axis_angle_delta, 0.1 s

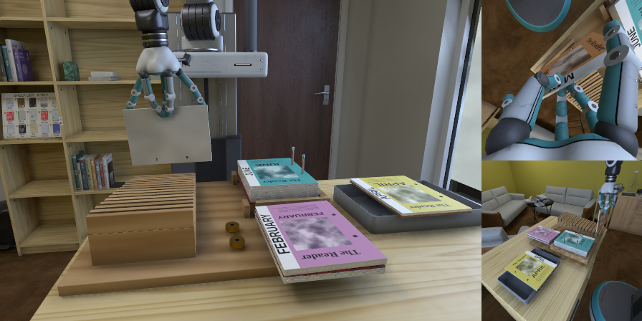R 419 -91 221, -6 6 -100, 100 -8 -6, 2, tips 0 -9 146, 92 -30 144, 6 7 146, -5 7 147, -100 -33 140. Base. Camera 1215 17 303, -96 10 -26, 10 99 -1

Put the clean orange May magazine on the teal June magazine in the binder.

position: 0.8 2.0 1.3; rotation: 0.46 0.49 -0.74 11.4; gripper: 0.0; thumb: 0.0 1.4 -0.9; index: -0.2 0.0 0.1; middle: -0.9 -1.1 -0.9; ring: 0.9 -1.1 -0.9; little: -0.1 0.0 0.0
base: 0.0 0.0 0.0
